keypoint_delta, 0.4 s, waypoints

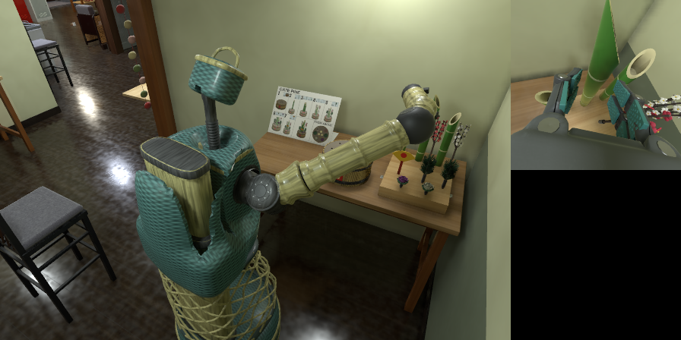R 814 747 1415, 64 67 37, 50 0 -87, 56. Base. Camera 1020, -2 59 80, 100 3 0

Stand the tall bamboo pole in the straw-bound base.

R530532521501498501500499500 B500500500
